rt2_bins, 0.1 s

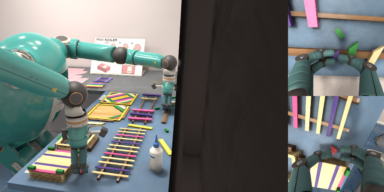R 340 -449 826, 1 0 -100, 12 -99 0, 17, tips 0 -18 129, 12 16 131, -12 16 130. L 647 33 811, 0 1 -100, 20 98 1, 5, tips 0 13 130, 12 -11 131, -12 -8 131. Base. Camera 522 -1040 1272, 1 94 -34, 100 -1 0

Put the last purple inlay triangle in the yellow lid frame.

0 128 128 128 128 128 128 220 128 128 128 128 128 128 128 128 128 128 128 128 128 128 128 249 128 125 127 128 130 128 128 125 127 128 128 128
